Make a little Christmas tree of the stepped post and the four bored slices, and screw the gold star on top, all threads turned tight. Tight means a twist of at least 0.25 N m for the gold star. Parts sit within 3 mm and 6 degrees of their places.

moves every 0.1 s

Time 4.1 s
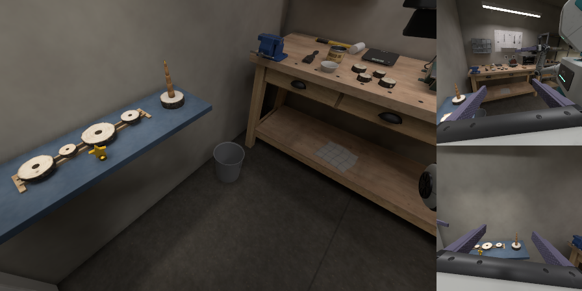C547 R527509329431509572572514567128e603571289 L420528291587515546548483414128e374577216 E491546

B514500486
B528499471
L502501504 B540498455
L502500503 B549497443
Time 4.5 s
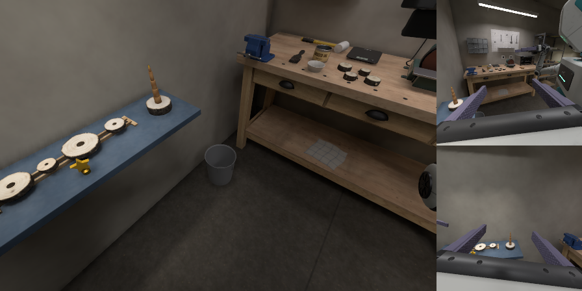C547 R527509329431509572573514567128e603571289 L419528291587515546548483414128e375577216 E491547

B555497436
R501501501 B558497433
B556496435
B551497441
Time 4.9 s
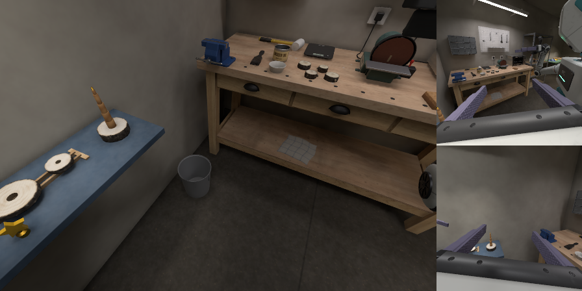C547 R527509329431510572573514567128e604571288 L420528291588515546548483414128e375576215 E491547

B541498451
B529499465
B515499482
R499498497 B507500499
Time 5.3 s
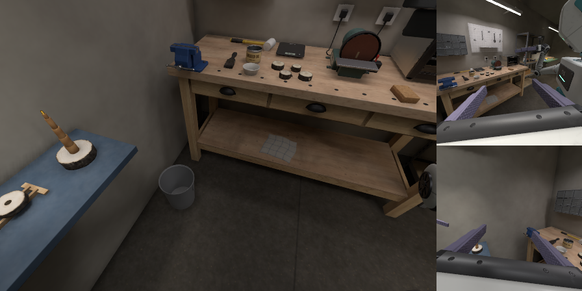C547 R527509329431510572572514567128e603571288 L420528291588515546548483414128e375576215 E491547

L499499497 B508500515
R498500500 B518500530
L498502502 B529501544
L499501502 B537502555
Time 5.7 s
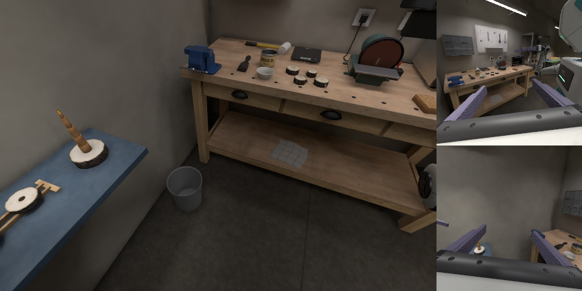C547 R527509329431509572572514567128e603571289 L419528291587515546548483414128e374577216 E491546

R498500502 B542503564
L499500499 B545503569
R499500500 B546503570
B544502566
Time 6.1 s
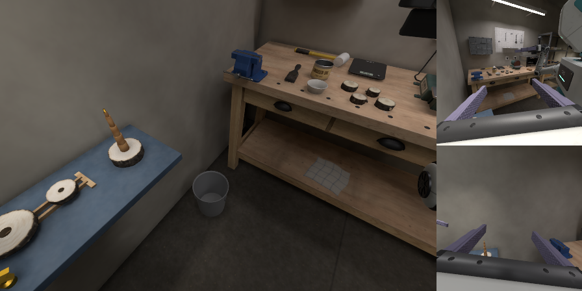C547 R526509329431510572572514567128e603571289 L419528291587515546548483414128e375577216 E491547

B539502560
B532502551
B524501538
B515501523
